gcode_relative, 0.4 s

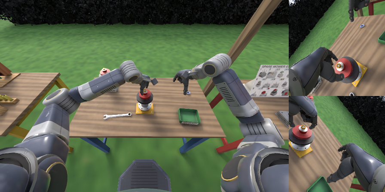R 526 -209 1068, 0 0 -100, 94 34 0, 70, tips 15 -11 123, 16 104 124, 6 43 74, -10 40 66, -22 39 60. L 536 -3 1028, 0 0 -100, -90 43 0, 34, tips 15 -10 125, 15 -76 125, 6 -44 75, -10 -40 67, -21 -39 60. Base. Head 0 50. Camera 111 -1 1474, 64 0 -77, 0 -100 0

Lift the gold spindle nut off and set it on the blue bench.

T1 G91 G1 X0.0 Y0.0 Z0.0 A0.0 B0.0 C0.0 S70.2
T2 G91 G1 X0.0 Y0.0 Z0.0 A0.0 B0.0 C0.0 S25.1
T2 M100 (thumb) -0.1 -5.3 0.0
T2 M100 (index) 0.1 4.8 0.0
